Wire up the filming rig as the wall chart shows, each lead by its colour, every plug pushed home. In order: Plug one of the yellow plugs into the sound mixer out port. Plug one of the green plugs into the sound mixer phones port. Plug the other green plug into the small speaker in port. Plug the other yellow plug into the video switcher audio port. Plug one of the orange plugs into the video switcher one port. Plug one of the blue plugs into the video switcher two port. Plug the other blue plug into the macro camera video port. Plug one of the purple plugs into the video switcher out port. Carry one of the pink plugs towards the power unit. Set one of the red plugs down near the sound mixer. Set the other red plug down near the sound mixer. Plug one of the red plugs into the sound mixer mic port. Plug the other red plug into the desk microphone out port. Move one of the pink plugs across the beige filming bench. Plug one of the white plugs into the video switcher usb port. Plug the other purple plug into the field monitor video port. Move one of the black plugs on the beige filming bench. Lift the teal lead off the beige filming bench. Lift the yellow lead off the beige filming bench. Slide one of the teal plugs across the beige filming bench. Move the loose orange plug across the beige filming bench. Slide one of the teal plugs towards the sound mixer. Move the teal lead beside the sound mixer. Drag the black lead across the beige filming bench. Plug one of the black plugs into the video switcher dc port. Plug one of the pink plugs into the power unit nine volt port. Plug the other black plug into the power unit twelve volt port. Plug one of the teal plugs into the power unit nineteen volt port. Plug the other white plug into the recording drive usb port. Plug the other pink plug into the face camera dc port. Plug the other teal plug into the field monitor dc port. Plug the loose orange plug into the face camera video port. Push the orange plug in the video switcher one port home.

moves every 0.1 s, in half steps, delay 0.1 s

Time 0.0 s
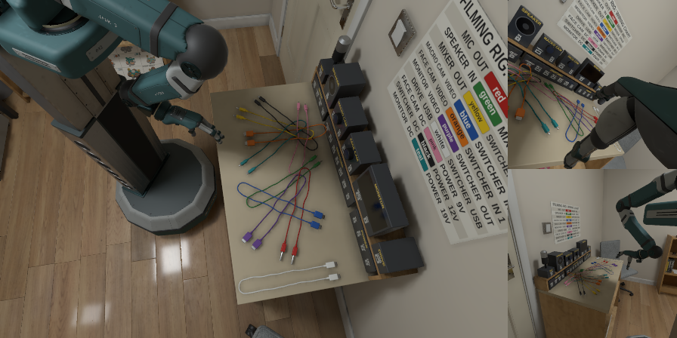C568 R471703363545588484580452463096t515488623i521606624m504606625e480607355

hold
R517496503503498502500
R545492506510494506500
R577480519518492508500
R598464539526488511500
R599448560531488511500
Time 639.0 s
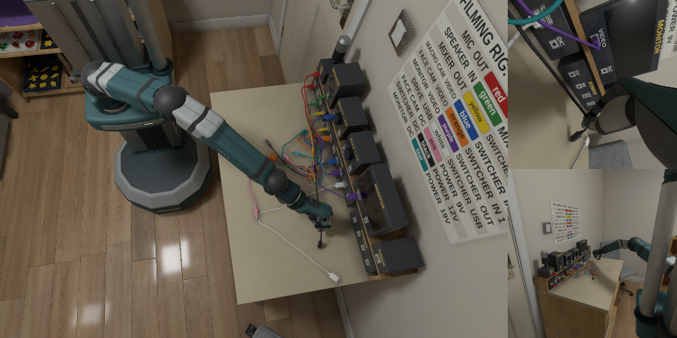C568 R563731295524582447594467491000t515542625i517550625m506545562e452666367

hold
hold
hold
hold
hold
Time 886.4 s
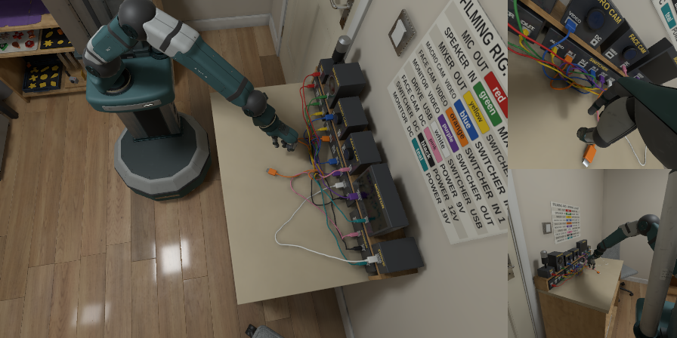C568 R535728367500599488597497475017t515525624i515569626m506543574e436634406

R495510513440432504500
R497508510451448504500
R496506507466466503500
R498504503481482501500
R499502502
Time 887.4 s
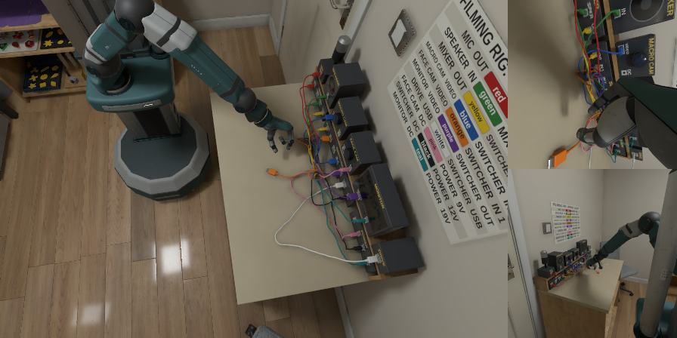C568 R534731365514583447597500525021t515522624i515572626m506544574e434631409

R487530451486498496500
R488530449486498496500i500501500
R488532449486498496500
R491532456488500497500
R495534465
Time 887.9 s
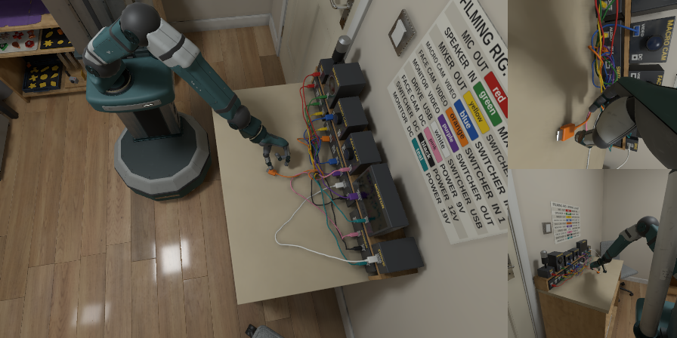C568 R532738353517576437597500526026t515519625i515575626m506544574e437636404

R499530474496502500500
R501522482498502499500
R501512491
hold
hold
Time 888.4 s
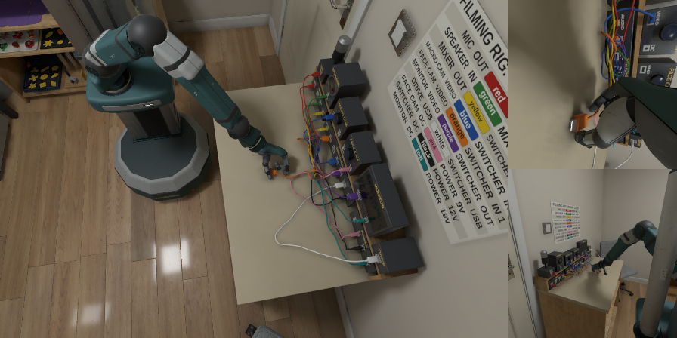C568 R532744347517574435597500525026t515519625i515575626m506544574e440640400

hold
R502500513500498500500t500505499i500496499
R503500523500496500500t501511498i501490498m500500498
R504500528500496500500t501505499i501496499m500500499
R504500528500496500500t501510498i501491498m500500498
R506498529500496500500t500501500i500500501m500500501
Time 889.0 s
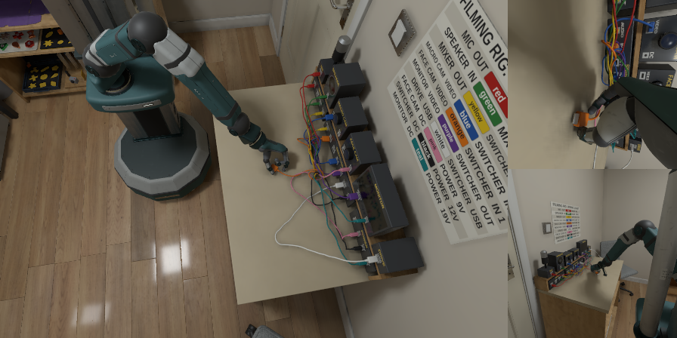C568 R532744352518574436596500527015t515526624i516569624m506544573e440640402

R508498530500494500500t500504500i500496500m500500498
R509500528t500494501i499505501m500500502
R510502527500496500500
R510500527500496500500t500495501i499504501m500500502
R512500528500494500500
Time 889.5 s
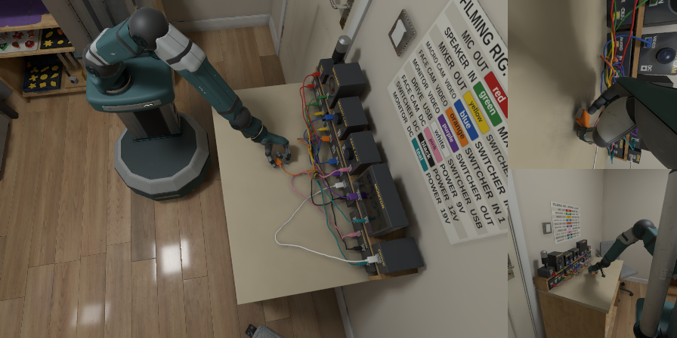C568 R535744359521574436595500532017t515524624i515570625m506543574e440639404

R513500526
R512500523500496500500
R507500516
hold
hold
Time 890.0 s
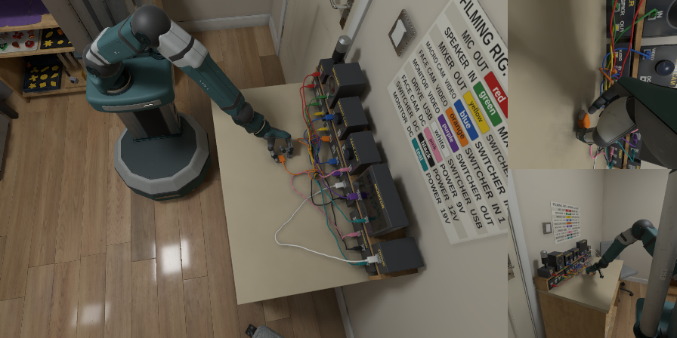C568 R537744364523574437594500535019t515523625i515571626m506543574e441639407

hold
hold
R504498500514510504500t500505500i500495500
R507496500528520507500t501508499i501493499m500500499
R511494497537528508500t502517496i502485496m500500497
R513494498539532509500t503522493i503480493
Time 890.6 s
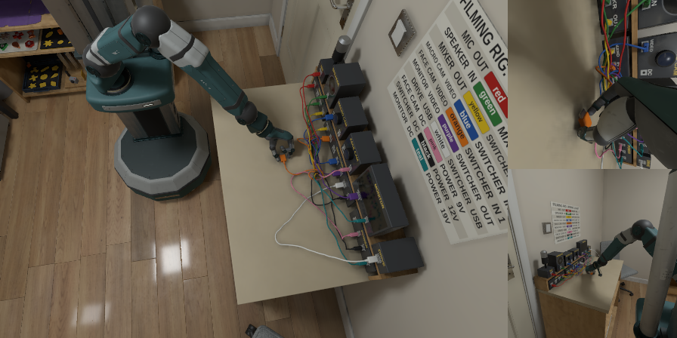C568 R538744364515582446597499526011t515528624i516565625m506543574e442639406

R512496500538534506500t501511497i501491497m500500497
R510496499536536502500t500501500i500499500m500500497
R508498498535538500500m500500497
R509498496535540500500m500500497
R509498496533540496500m500500497
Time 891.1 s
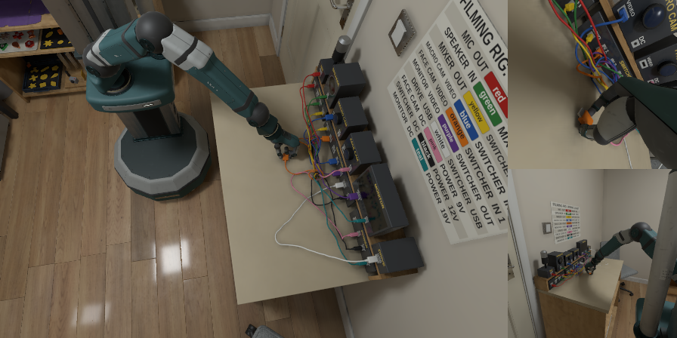C568 R540744365499597474600499494008t515531624i516564625m507544569e443642405

R506498497532542493500
R505498496529542489500
R505498496528542488500m500500501
R505500496528542488500
R504500498527542486500
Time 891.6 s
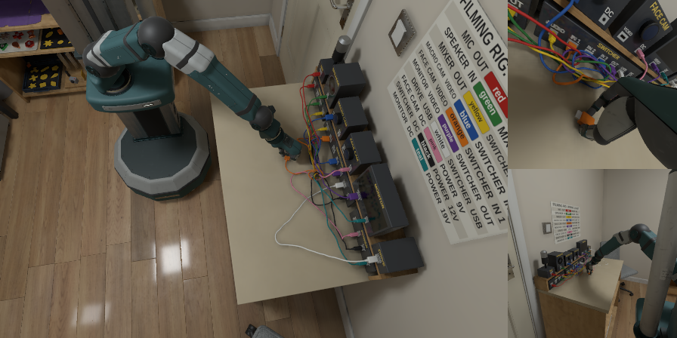C568 R542744365502600502590499457008t515531624i516564625m507544567e444644403

R502500497526542483500
R500500496524540479500
R500502496523536481500
R500502496519530483500
R499502497511518490500
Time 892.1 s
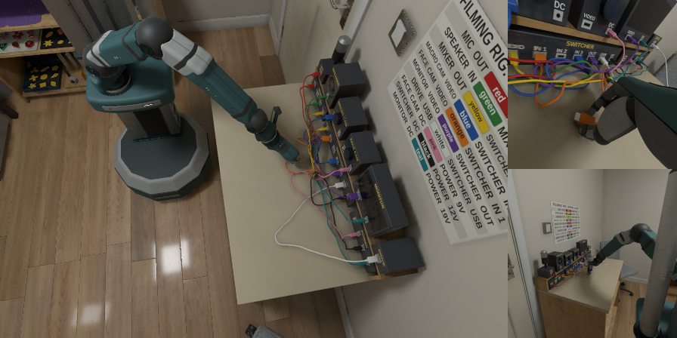C568 R543744365522595521570500428008t515530624i516564625m507544568e444644402

hold
R500500500500500500500
hold
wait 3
R500500500506512490500
R499502497514524480500
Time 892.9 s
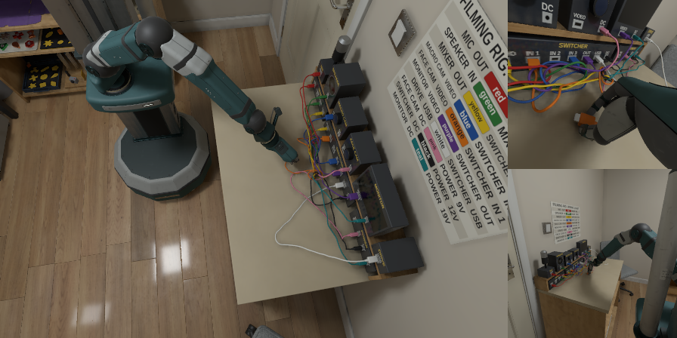C568 R544744365526594522566500425008t515530624i516564625m507544568e443644402

R499502497518530473500
R499504497520530470500
R500504500519528467500
R501504498517526466500
R501506498517524463500
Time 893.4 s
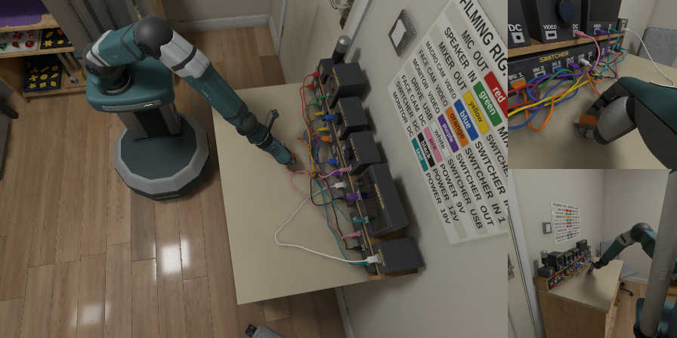C568 R545744365552581527546500411009t515530624i516564625m507544568e443643402

R499506497516520461500
R499504497513518461500
R501504498512514468500
R500504500507508481500t501502500
hold
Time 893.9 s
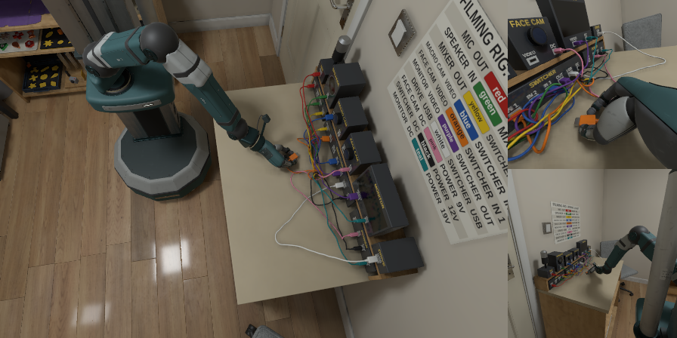C568 R546744364579556525530500405009t515530624i516564625m507544568e446647400

hold
hold
R500500500500500500500t501502500i500498500
Rt501501500i500499500m500500501
Rt500501500
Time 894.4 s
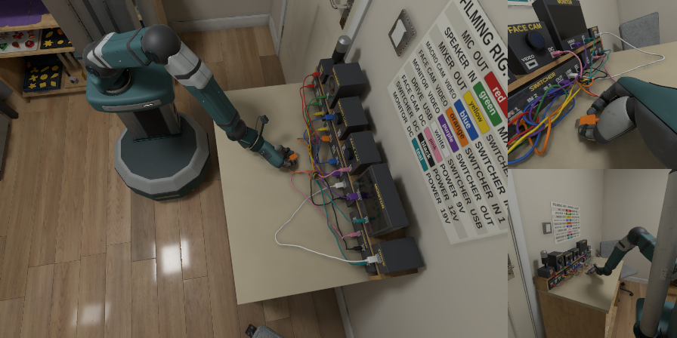C568 R546744365581553525529500404009t515530624i516565625m507544568e446648400

Rm500500502
Rm500500502
Rt500501500i499499500m500500502
Rm500500502
hold
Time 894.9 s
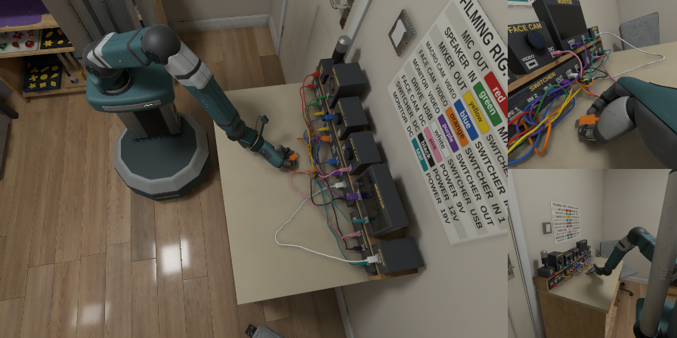C568 R546744365581553525529500404010t515530624i516565625m507543570e446648400

Rm500500502
Rt501507498i501492498
Rt502517495i503483495m500500499
Rt503527490i505473490m500500497
Rt503529488i505471488
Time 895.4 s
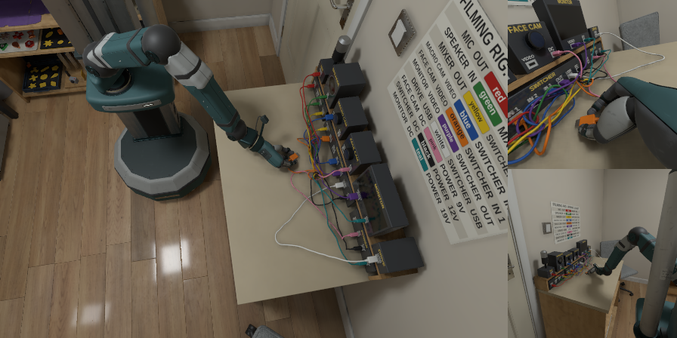C568 R546744365581553525529500404007t515531624i515564625m507543572e446648400

Rt503529488i503472487m500500497
Rm500500497
Ri503472487m500500497
Rt504531487m500500497
R500490496
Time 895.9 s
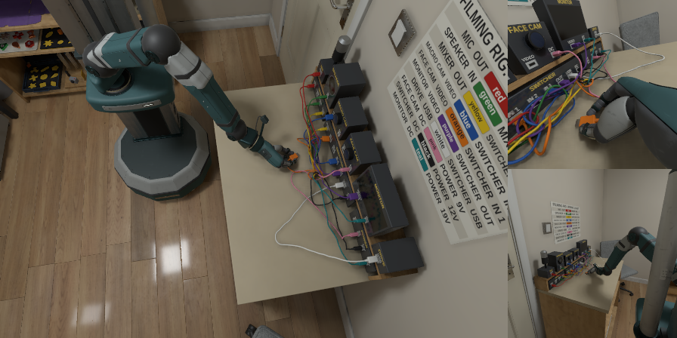C568 R546744365581553525529500404006t514532624i515562625m507543567e446648400

R499472490500502500500i505471487m500501498
R499456486
R499450486500502500500
R500460488m500501499
hold
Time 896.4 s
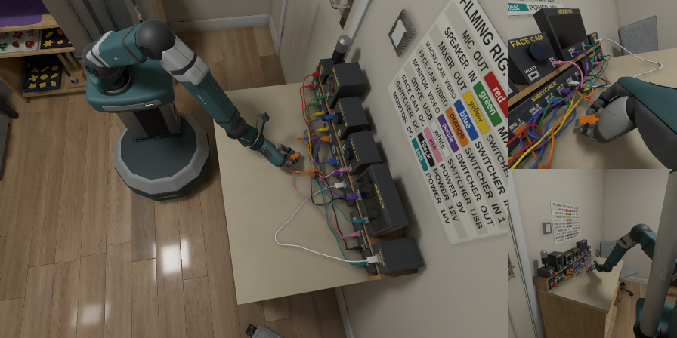C568 R546737362581553524528500404006t514532624i517562625m507544564e443644401

hold
R500498500
R500498500
hold
hold
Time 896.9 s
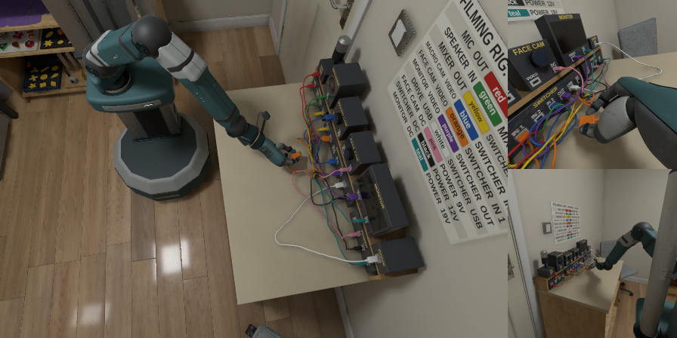C568 R546734362581553524528500404007t513532624i517562625m507545563e442642401

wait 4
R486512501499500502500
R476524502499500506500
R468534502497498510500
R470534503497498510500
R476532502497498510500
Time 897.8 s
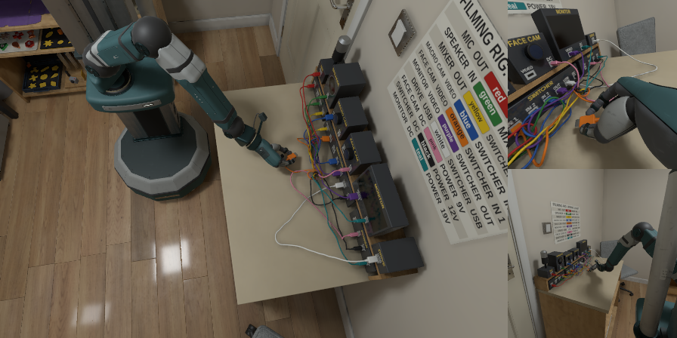C568 R542739362579557523528500404007t513532624i517562625m507545563e442642401

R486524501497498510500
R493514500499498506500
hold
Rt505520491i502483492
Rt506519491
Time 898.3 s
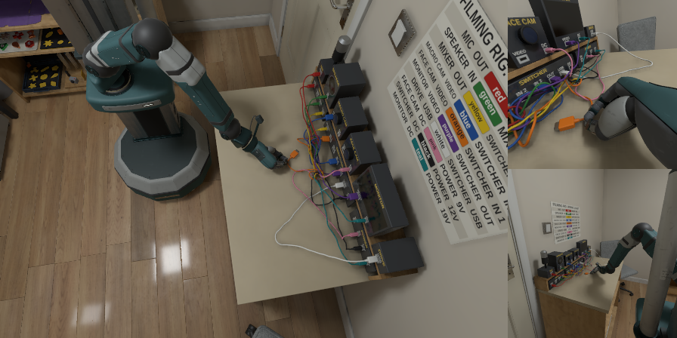C568 R538744362575562523530500405000t512544621i518550621m507545563e442643400

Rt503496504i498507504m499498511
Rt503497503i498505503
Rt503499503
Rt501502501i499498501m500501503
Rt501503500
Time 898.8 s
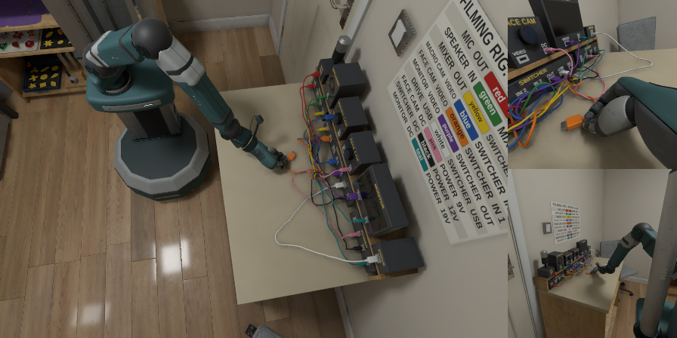C568 R538744362575562523530500405000t514541624i517555625m506543573e442643400

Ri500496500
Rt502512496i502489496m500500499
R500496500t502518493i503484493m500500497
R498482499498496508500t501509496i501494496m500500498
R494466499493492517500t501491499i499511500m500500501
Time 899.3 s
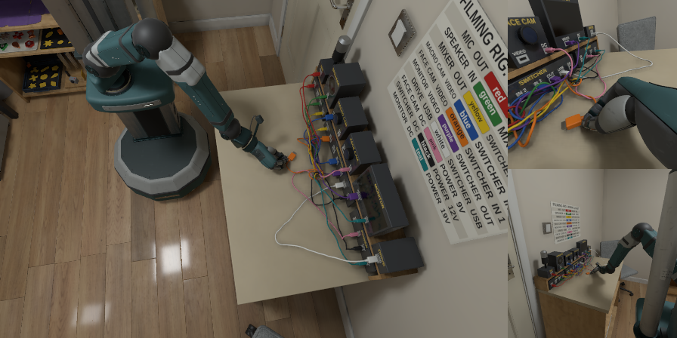C568 R539744362575562523530500405000t515542625i517552625m506544573e442643400

R495464497480482526500t502484500i499519501
R499474497467472532500t501478501i499519501
R502480497457462538500
R501482498452454542500t499491500
R500484500451450543500
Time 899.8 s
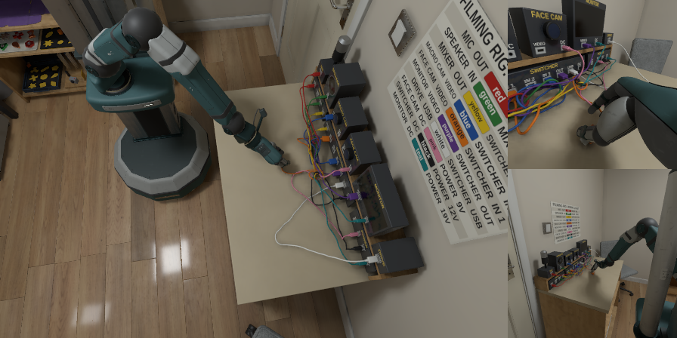C568 R537738361554582520549489413019t516524624i516572626m506544574e437637402

R503486499454448543500
R502486501455446541500
R500488500456444539500
R499490502459442539500
R499492502462444538500
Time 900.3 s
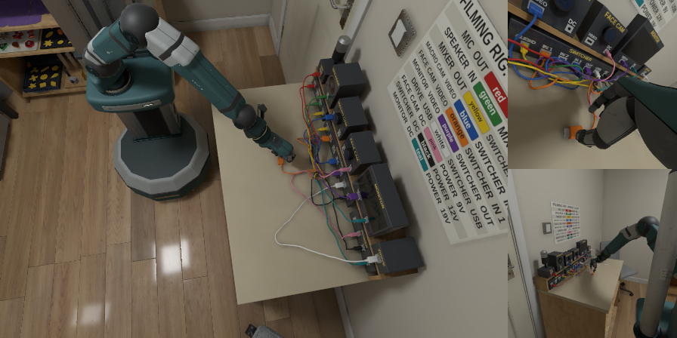C568 R536735360515599496587485453023t515521624i515573626m506544574e437636403

R499492502469452528500t500501500
R499494502479466520500
R499498502489482510500
hold
hold
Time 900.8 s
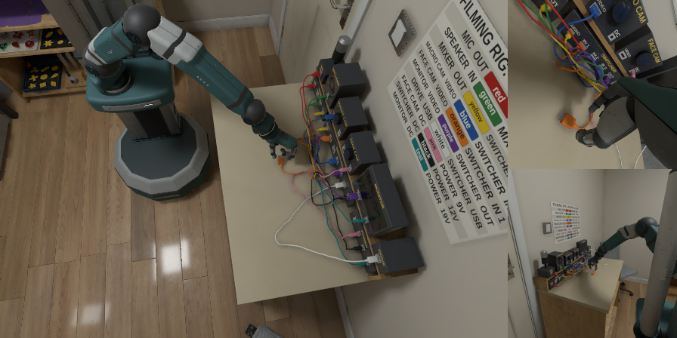C568 R535733360498597475599500489022t515521624i515573626m506544574e438637404

R500500500500500500500
hold
R500502500497498501500t500504500i500495500
R498512503488488500500
R498526508478476499500t500501500i500498500
R497536510470468499500t500506499i500494499m500500499
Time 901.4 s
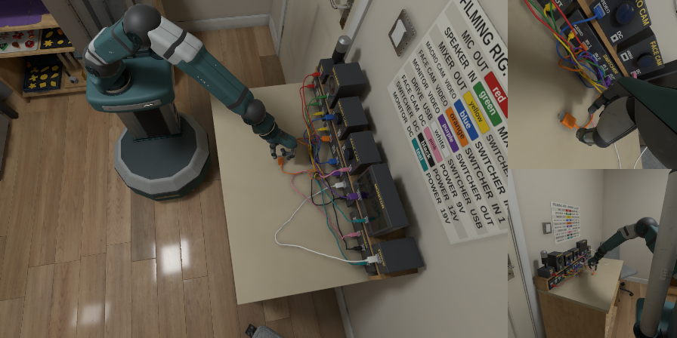C568 R535734360498596471600500494018t515524624i516570626m506544574e438637404

R498542508469468501500t500502500i500499500m500500501
R498540503479478500500t500504499i500494499m500500499
R501532498491492499500t500498500i500501500m500500501
R502516497t500499500
R499506497
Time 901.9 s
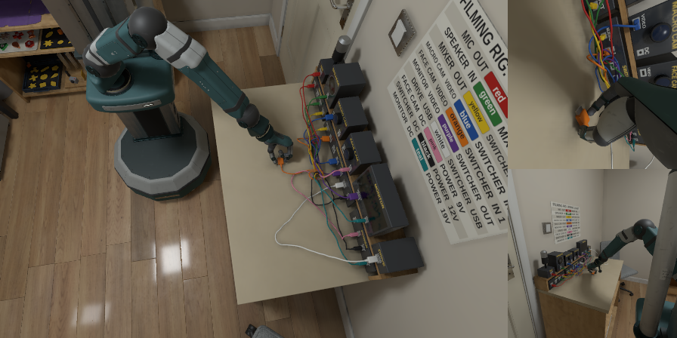C568 R535743360507588454599500515012t515528624i516566625m506544574e440639404

Rt500500501i499503501
R500502500
Rt500504500i499497500
Rt500505500i500495500
Rt500505500i500494500
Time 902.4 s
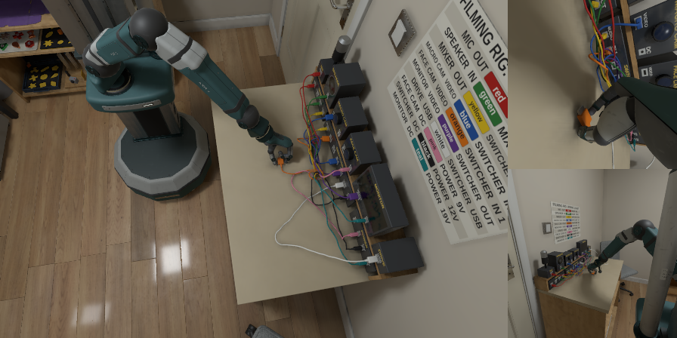C568 R535744360507588453599500515012t515528624i515567626m506543575e441640404

Rt501504500i501494500
Rt500502500i501492499
Rt501503499i501494498m500500499
Rt501504499i501494498m500500497
hold
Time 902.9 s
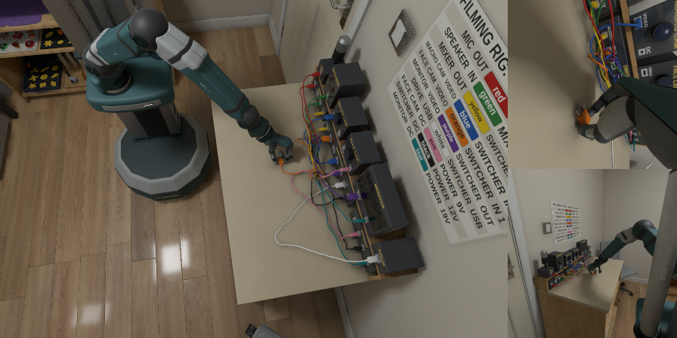C568 R535744360507588453599500515008t515530625i515563626m506544574e441640404

Rm500500497
Rm500500497
hold
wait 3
R503500499513512501500
R505500499527526502500
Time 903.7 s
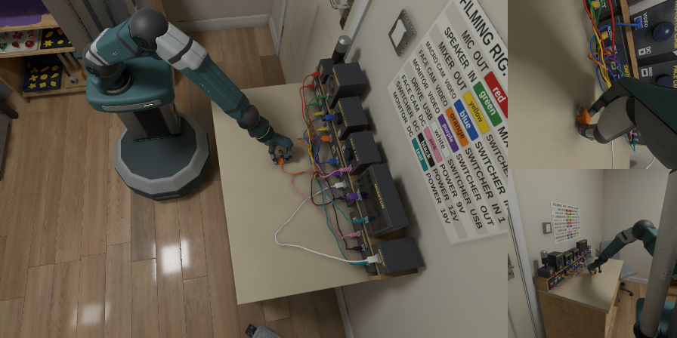C568 R535744360507589454599500514008t515530624i515563626m506544570e441640404

R509498501535536500500
R509498501536540498500
R510500499537542496500
R508500498535544492500
R508500498533544491500
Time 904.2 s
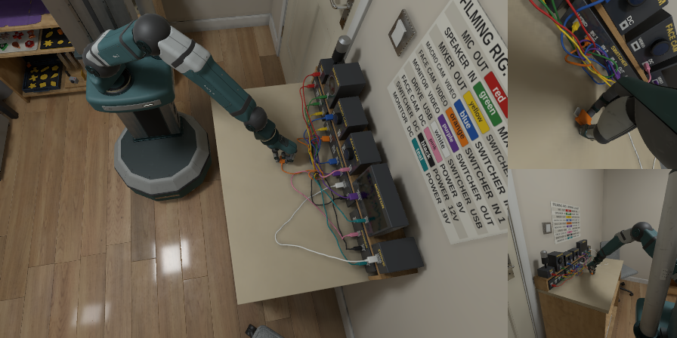C568 R537744361497598483598499480008t514530625i515562625m506544570e442642403

R506500497532544489500
R505500499531546486500
R505500499529546482500
R505502499527544481500
R504502500527542478500
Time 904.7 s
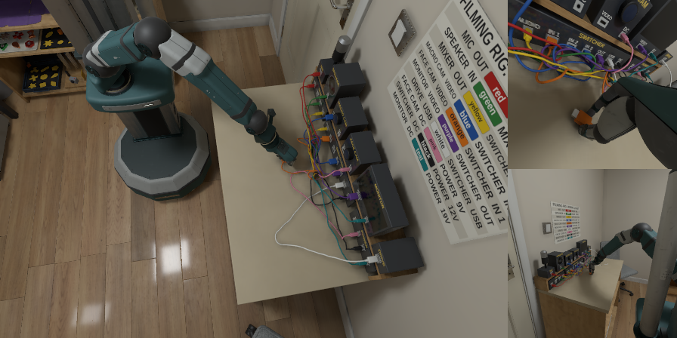C568 R539744362508599511582499442008t515530625i515562625m506544570e443643401

R503502499526542476500
R503504499526542471500
R503504499524540467500t502505499i500497499m500500499
R503506499522536466500
R503508499522534462500
